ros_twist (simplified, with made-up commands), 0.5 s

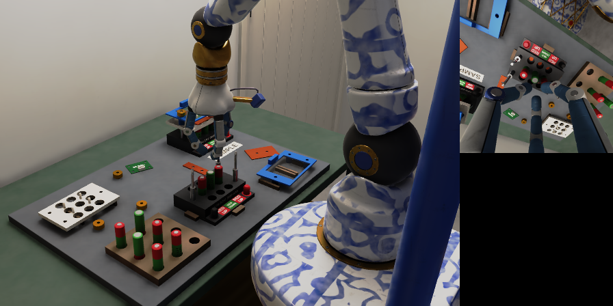R 411 -25 143, 0 0 -100, 2 100 0, 17, tips 0 -17 145, 15 9 146, -14 8 146. Base. Camera -161 666 630, 53 -70 -48, -79 -61 2

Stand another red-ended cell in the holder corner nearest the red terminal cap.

twist: {linear: {x: -0.037, y: 0.245, z: -0.002}, angular: {x: -0.01, y: 0.00, z: -0.21}}
gripper: {position: 0.023}
thumb: {thumb_x: 0.000, thumb_y: -0.004, thumb_z: 0.002}
index: {index_x: 0.002, index_y: 0.001, index_z: 0.001}
middle: {middle_x: -0.001, middle_y: 0.002, middle_z: 0.002}
cmd_vel: {linear: {x: 0.000, y: 0.000}, angular: {z: 0.000}}
